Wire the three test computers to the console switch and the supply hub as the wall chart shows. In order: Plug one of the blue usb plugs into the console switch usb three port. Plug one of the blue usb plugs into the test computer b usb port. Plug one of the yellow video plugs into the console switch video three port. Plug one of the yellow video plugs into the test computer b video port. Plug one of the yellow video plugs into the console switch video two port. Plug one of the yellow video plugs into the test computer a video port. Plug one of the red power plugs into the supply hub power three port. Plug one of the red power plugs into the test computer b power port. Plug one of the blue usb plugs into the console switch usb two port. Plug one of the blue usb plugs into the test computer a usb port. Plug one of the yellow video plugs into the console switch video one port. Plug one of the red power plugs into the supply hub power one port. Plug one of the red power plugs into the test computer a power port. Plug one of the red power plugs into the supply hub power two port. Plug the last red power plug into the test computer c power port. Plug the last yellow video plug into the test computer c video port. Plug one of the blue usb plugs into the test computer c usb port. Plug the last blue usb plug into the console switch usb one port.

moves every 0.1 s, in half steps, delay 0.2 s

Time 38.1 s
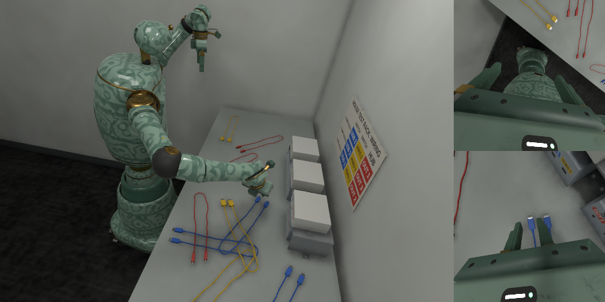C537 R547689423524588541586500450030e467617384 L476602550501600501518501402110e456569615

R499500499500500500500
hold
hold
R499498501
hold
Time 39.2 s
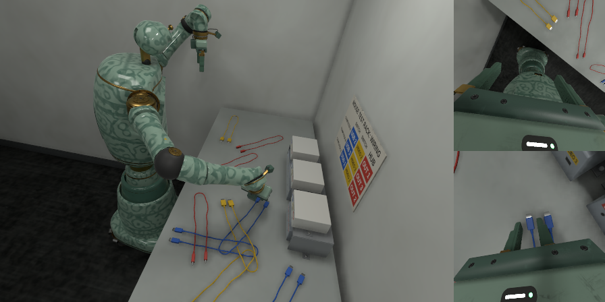C537 R547695423524588541586500449030e469618385 L476602550501600501518501402110e456569615

R499510499
hold
hold
R500498500501500499470
hold
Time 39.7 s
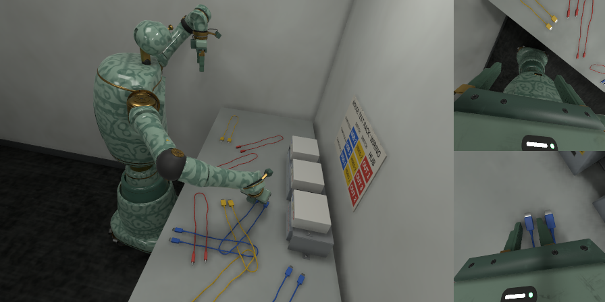C537 R547697423524588541586500449030e469619385 L476602550501600501518501402110e456569615

hold
hold
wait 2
R501472507500504500500
R508446514500512500500e493476496
R522444532499534499500
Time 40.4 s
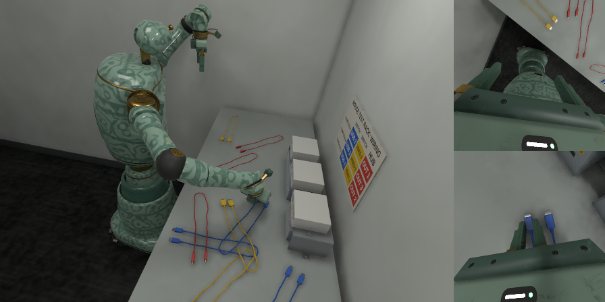C537 R547697423525588542586500449015e469619385 L476602550501600501518501402110e456569615

R534462548500558500500
R538480555501570499500
R537492551503574497500
R534498545503574497500
R534502542501576499500
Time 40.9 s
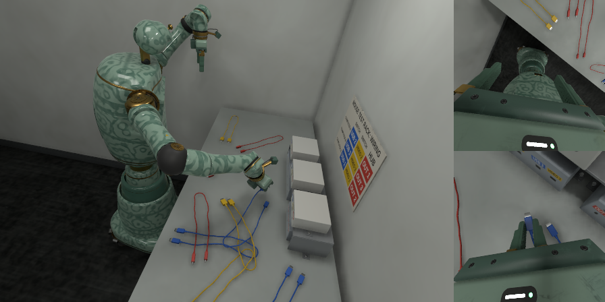C537 R555687433541587526556498417015e473614388 L476602550501600501518501402110e456568615

R541508541501578499500
R551512540500578497500
R556514527500560497500e573500577
R555516511499536499500e552500564
R538510500500516500500
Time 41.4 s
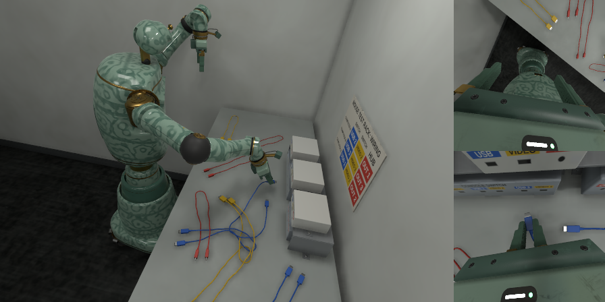C537 R567688444552585494491498400015e491613404 L476602550501600501518501402110e456569615

R516504499
R501500499501502499500
hold
hold
hold
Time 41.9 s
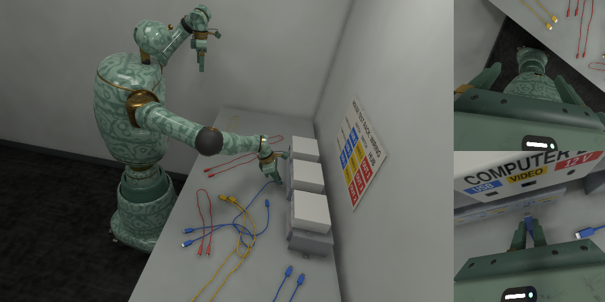C537 R573690444552585488480498402015e495613408 L476602550501600501518501402110e456568615

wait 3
R501498499
hold
hold
R506500497499500501500
R513500496500500503500
R514500498
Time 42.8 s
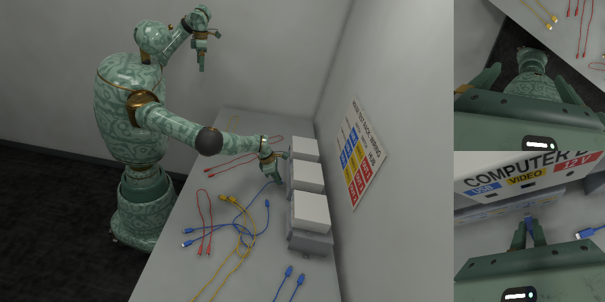C537 R574690444551585488480498402015e495613409 L476602550501600501518501402110e456568615

R513498499
R514498498
R516498496
R511498497
hold
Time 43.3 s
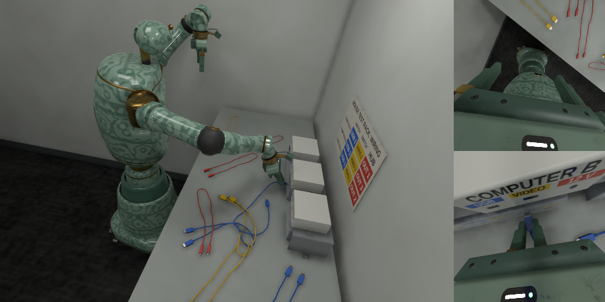C537 R577690443550586488480498402015e496614411 L476602550501600501518501402110e456568615

hold
R517498498
R526498495
R526498495
hold
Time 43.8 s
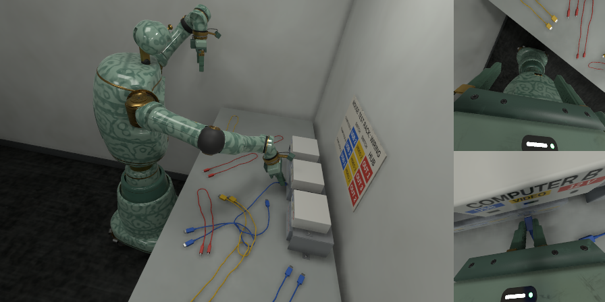C537 R579690443549586488480497402015e497614412 L475602550501600501518501402110e456568615

hold
hold
hold
R504500499
R494498500
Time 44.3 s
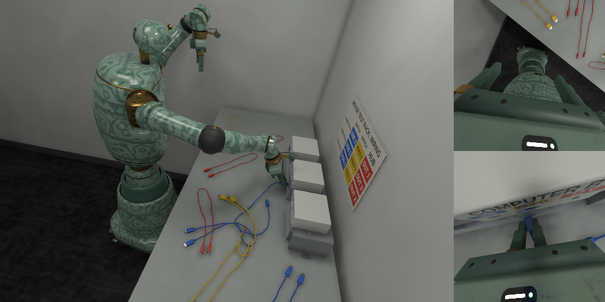C537 R579690443548587488480497402015e497615413 L475602550501600501518501402110e456568615

R493498501
hold
hold
hold
R494498503501500501513
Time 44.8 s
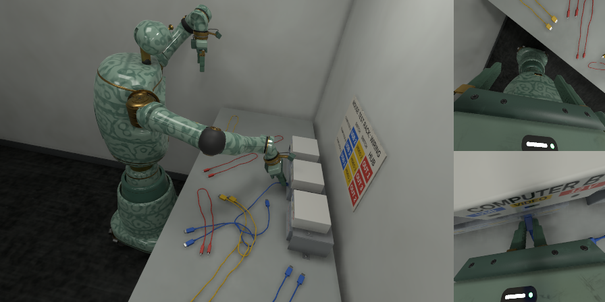C537 R579691443551585488480498402015e497614411 L476602550501600501518501402110e456568615

hold
hold
hold
hold
hold
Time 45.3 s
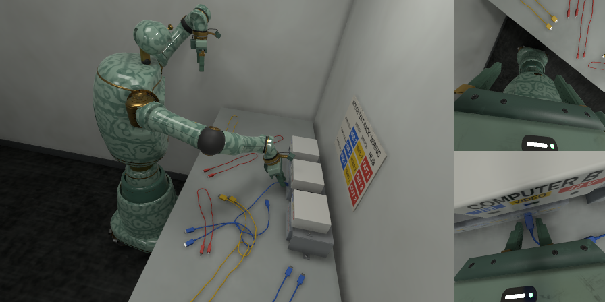C537 R578690443550586488480498402028e496614411 L476602550501600501518501402110e456568615

hold
hold
R483476500499498501500
R466454499499490501500
R457448486500466500500
R458458471500440500503
